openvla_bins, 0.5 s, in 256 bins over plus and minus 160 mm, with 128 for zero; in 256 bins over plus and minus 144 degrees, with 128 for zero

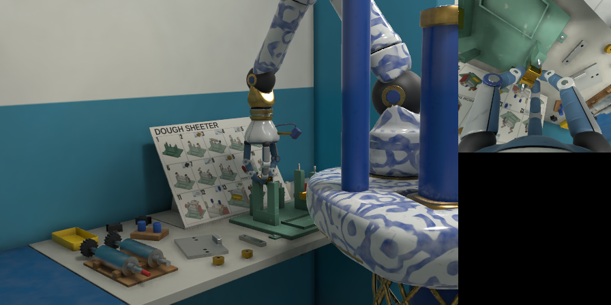R 86 63 1355, 2 99 14, -74 11 -67, 20, tips 0 -26 150, 10 9 150, -11 9 150. Base. Camera 407, -3 -99 -15

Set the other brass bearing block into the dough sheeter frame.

130 179 135 128 128 128 10 128 128 128 128 128 128 128 128 128 128 128 128
